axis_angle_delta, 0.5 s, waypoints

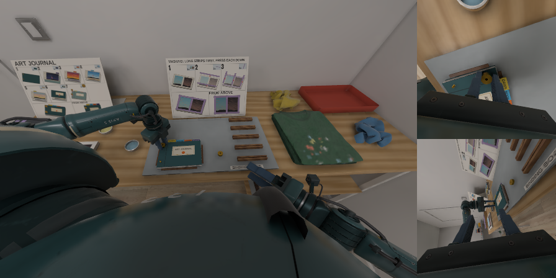R 326 -20 156, 39 91 -18, 12 -24 -96, 55. L 379 365 39, -1 0 -100, 100 -9 -1, 22. Base. Head 22 50. Camera 101 29 536, 60 24 -77, 38 -93 0

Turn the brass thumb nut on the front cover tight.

right position: 0.0 0.0 0.0
left position: -0.1 0.0 -0.1; rotation: -0.01 0.00 -1.00 64.0; gripper: 0.0
base: 0.0 0.0 0.0
head: -0.1 0.0
